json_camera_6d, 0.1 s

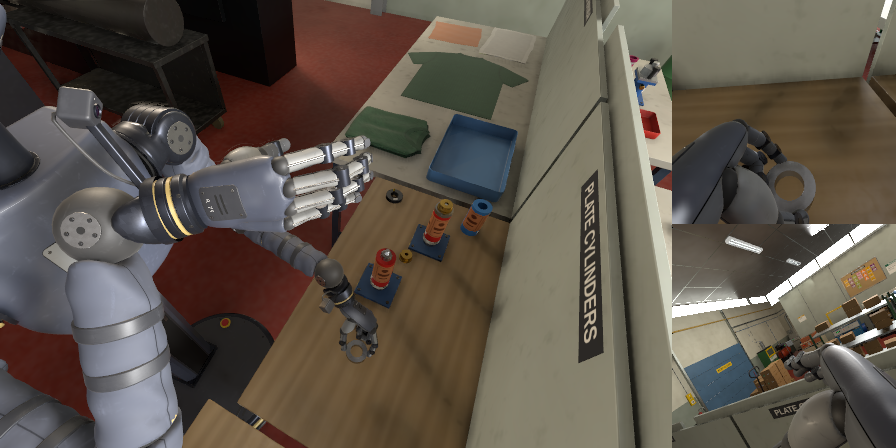R -21 -84 345, 62 -48 62, 76 19 -62, 96, tips 15 -12 123, 21 106 124, 4 106 125, -13 107 122, -28 104 102. L 56 328 818, -13 93 33, -97 -18 13, 33, tips 15 -13 125, 15 -78 125, 6 -44 65, -10 -41 58, -21 -40 53. Base. Camera 918, 2 -62 -79
{"right": {"position": [-0.021, -0.084, 0.345], "rotation": [-0.174, -0.856, -0.486, 0.763, 0.194, -0.616], "gripper": 0.096, "thumb": [0.015, -0.012, 0.123], "index": [0.021, 0.106, 0.124], "middle": [0.004, 0.106, 0.125], "ring": [-0.013, 0.107, 0.122], "little": [-0.028, 0.104, 0.102]}, "left": {"position": [0.056, 0.328, 0.818], "rotation": [-0.179, 0.305, -0.936, -0.975, -0.185, 0.126], "gripper": 0.033, "thumb": [0.015, -0.013, 0.125], "index": [0.015, -0.078, 0.125], "middle": [0.006, -0.044, 0.065], "ring": [-0.010, -0.041, 0.058], "little": [-0.021, -0.040, 0.053]}, "base": [0.000, 0.000, 0.000]}

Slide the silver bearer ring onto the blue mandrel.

{"right": {"position": [-0.021, -0.084, 0.345], "rotation": [-0.174, -0.857, -0.486, 0.763, 0.194, -0.616], "gripper": 0.096, "thumb": [0.015, -0.012, 0.123], "index": [0.021, 0.106, 0.124], "middle": [0.004, 0.106, 0.125], "ring": [-0.013, 0.107, 0.122], "little": [-0.028, 0.104, 0.102]}, "left": {"position": [0.069, 0.276, 0.812], "rotation": [-0.136, 0.312, -0.940, -0.985, -0.145, 0.094], "gripper": 0.018, "thumb": [0.016, -0.026, 0.123], "index": [0.016, -0.067, 0.124], "middle": [0.006, -0.045, 0.063], "ring": [-0.011, -0.042, 0.057], "little": [-0.021, -0.041, 0.051]}, "base": [0.000, 0.000, 0.000]}
